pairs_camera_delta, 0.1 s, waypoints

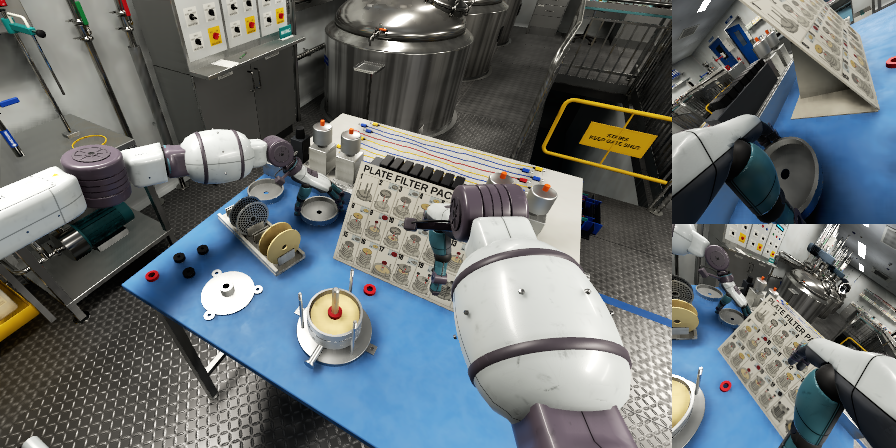R 201 66 705, -1 73 68, 14 -67 73, 119, tips 21 -28 143, 30 144 145, 6 144 146. L -63 -50 1145, -3 73 68, -99 10 -14, 119, tips 22 9 153, 30 -138 149, 5 -136 151. Base. Camera 773, 2 -73 -68

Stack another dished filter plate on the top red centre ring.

R: position x=-1 y=+0 z=-2 rotation rx=+0.1 ry=+0.0 rz=+0.0 thumb thumb_x=-1 thumb_y=+0 thumb_z=+0 index index_x=+0 index_y=+1 index_z=+0 | L: position x=-8 y=-31 z=-84 rotation rx=+0.1 ry=+0.1 rz=-0.2 grip=-8 thumb thumb_x=-1 thumb_y=-24 thumb_z=+3 index index_x=+0 index_y=+15 index_z=+4 middle middle_x=+0 middle_y=+10 middle_z=+1 | base forward=+0 left=+0 turn_left=+0.0
